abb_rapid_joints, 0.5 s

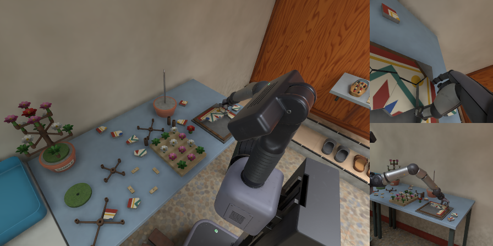R joints 160 59 -47 80 -56 -8 34, 332 -657 36, -1 0 -100, 58 -81 0, 39, tips 12 4 104, 12 73 105, 6 38 52, -8 36 47. Torso joints 725. Base. Camera 96 365 867, 33 -64 -69, -86 -50 5
MoveAbsJ [160.3,59.4,-46.9,80.0,-56.2,-7.6,33.8], vmax, fine, tool0;
g_MoveTo 38.8;
Set_thumb [12.1,4.1,104.5];
Set_index [12.0,73.1,105.4];
Set_middle [5.7,38.1,52.4];
Set_ring [-8.2,36.5,46.9];
Set_torso [725.1];
Set_base [0.0,0.0,0.0];

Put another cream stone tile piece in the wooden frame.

MoveAbsJ [159.8,59.5,-46.6,79.9,-56.2,-7.5,33.9], vmax, fine, tool0;
g_MoveTo 46.4;
Set_thumb [12.1,-1.6,104.4];
Set_index [11.4,77.2,105.3];
Set_middle [5.7,37.6,53.1];
Set_ring [-8.2,36.6,47.0];
Set_base [0.1,0.0,0.0];
